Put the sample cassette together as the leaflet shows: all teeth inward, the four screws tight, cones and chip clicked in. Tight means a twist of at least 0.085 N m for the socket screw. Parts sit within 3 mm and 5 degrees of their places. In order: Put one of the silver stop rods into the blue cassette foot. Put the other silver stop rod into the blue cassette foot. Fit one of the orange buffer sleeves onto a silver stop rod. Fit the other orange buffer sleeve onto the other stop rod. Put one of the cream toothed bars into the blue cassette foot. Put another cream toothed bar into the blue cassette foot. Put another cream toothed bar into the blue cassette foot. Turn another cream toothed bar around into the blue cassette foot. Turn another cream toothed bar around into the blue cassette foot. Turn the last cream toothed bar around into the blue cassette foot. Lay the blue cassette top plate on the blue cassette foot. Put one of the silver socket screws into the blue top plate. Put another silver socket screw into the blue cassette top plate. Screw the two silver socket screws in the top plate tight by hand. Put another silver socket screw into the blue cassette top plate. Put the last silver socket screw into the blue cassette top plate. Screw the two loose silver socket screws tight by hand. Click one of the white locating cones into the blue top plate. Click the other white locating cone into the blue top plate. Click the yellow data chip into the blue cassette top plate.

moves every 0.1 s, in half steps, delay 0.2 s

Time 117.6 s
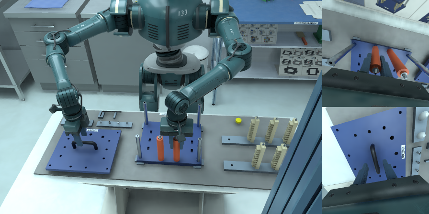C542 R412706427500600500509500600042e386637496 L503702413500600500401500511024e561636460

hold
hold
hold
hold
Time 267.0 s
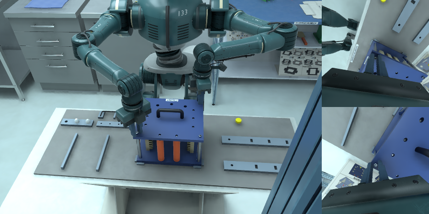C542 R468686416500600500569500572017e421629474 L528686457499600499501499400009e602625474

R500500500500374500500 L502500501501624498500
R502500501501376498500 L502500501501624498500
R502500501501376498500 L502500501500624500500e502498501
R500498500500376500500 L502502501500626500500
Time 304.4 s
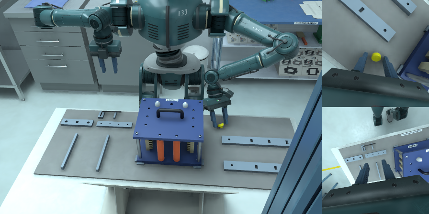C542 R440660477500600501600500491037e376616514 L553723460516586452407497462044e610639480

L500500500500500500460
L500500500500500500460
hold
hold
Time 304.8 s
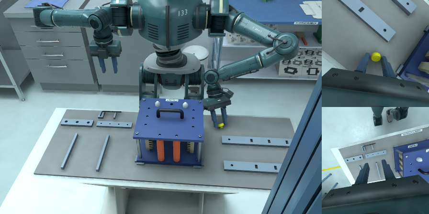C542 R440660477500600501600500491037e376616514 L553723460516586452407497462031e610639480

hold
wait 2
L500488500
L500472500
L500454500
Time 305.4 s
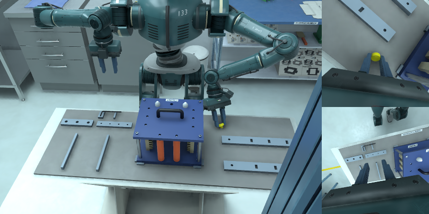C542 R440660477500600501600500491037e376616514 L553722460516586452407497462024e610639480

L499440502
L493428499
L486418498501500498500
L479414497507500501500e497448500
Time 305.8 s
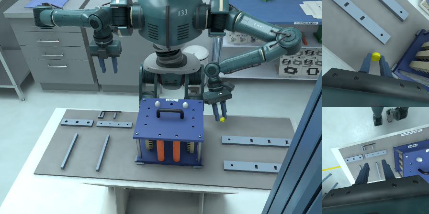C542 R440660477500600501600500491037e376616514 L553712460516586452407496462024e612635482

L472414499515500505500e496444502
L466416500519500508500e492446503
L460420497521500510500e487448500
L450426497522498508500e475454486
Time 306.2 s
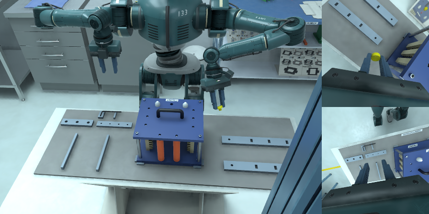C542 R440660477500600501600500491037e376617514 L548694459515589458407497462024e612625483

L440432496523498510500
L427444496531500513500
L419458496537500516500
L412474495543500518500
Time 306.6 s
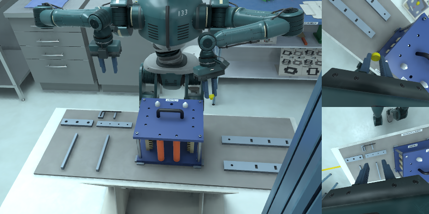C542 R440660477500600501600500491037e376617514 L537679458509596473408497461024e607615481

L407486494545500518500
L406494496547500519500
L406500496545498518500e432524460
L413508497541498517500e435530465
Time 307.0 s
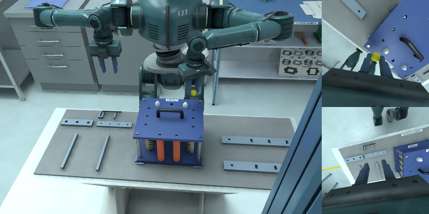C542 R440660477500600501600500491037e376617514 L518674457497600504408499460024e596614472

L425518496534498516500e444532473
L453530496521500510500e465534483
L479536497
L493528499
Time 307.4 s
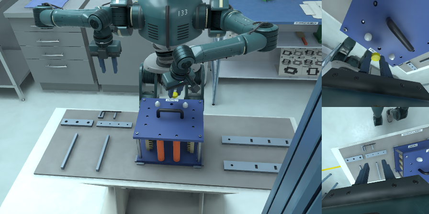C542 R440660477500600501600500491037e376616514 L501676456486594531409500459024e581620465

L498518499
L500508500
hold
hold
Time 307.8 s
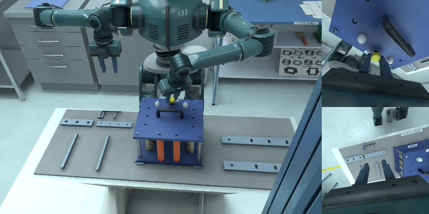C542 R440660477500600501600500491037e376617514 L500681456485594532409500459024e579624463

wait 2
L500506500496500499500
L500512500490500499500
L501516498491500498500
L501516498
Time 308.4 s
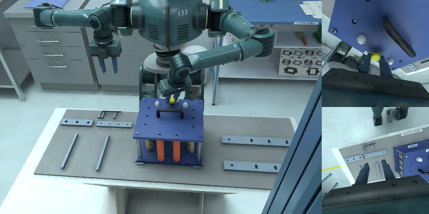C542 R440660477500600501600500491037e376617514 L500682456486594530409499459024e579624463

L500512500
hold
hold
hold
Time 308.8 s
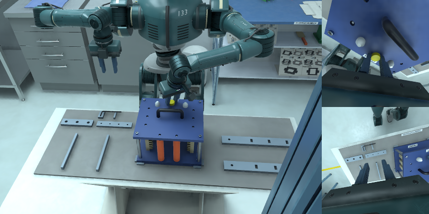C542 R440660477501600501600500491037e376617514 L500685456486595527409499459024e579625463

hold
L501508498
L501514498
L501520498
L501524498
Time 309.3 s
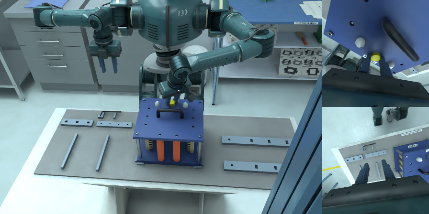C542 R440660477500600501600500491037e376617514 L500685456486595527409498459024e579625463

L501526498
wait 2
L501518498
L501510498
L501500498
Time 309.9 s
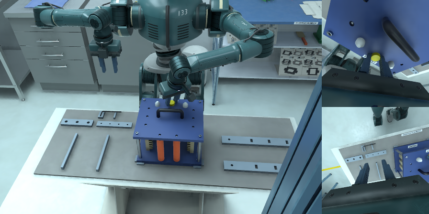C542 R440660477500600501600500491037e376617514 L500685456486595527409498459024e579626463

L501494498
L501494498
hold
hold
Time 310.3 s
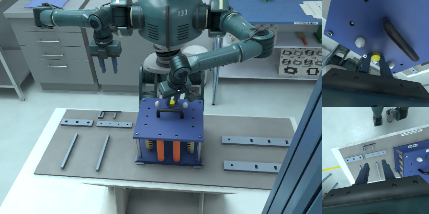C542 R440660477501600501600500490037e376617514 L500685456486595527409499459024e579625463

hold
L500498500500500500512
hold
hold
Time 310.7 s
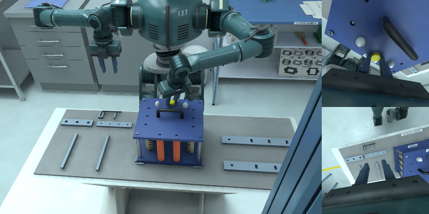C542 R440660477501600501600500491037e376617514 L500685456486595527409499459024e579625463

hold
L500498500
L502484501
L502470501497504500514
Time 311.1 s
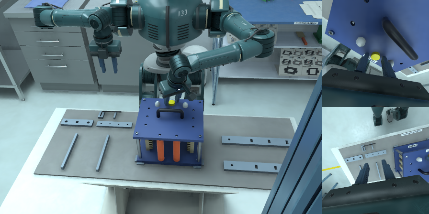C542 R440660477500600501600500491037e376617514 L500684456486595527409499459036e579625463

L500466500483528496500
L501472498467556493500e480460501
L500488497460570492500e480462501
L501506496462566492500e486476501
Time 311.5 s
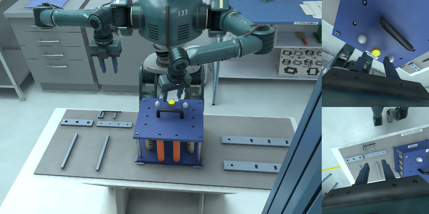C542 R440660477500600501600500491037e376617514 L500679456491597521404497472050e579622464

L501518496475542495500
L501522498
L500514500
L499506502
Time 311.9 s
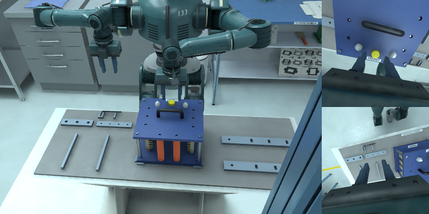C542 R440660477500600501600500491037e376617514 L500680455500600500401500510050e575617464

hold
hold
hold
L500514503
L499526504
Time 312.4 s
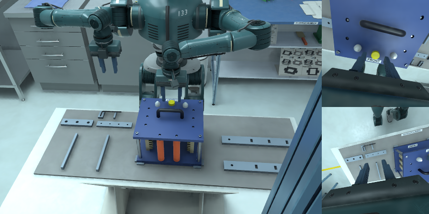C542 R440660477500600501600500491037e376617514 L500681455499600500401499510050e575617463

L500522503
L500510500
hold
hold
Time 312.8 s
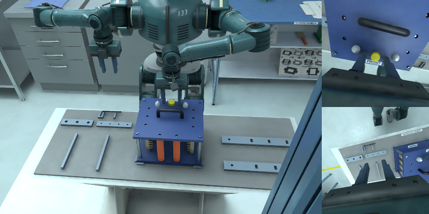C542 R440660477500600501600500491037e376617514 L500685456500600501401500510050e575619463

L498500499502500501460
L498500499502500501460
L500500500500500500460
L502500501500500500460
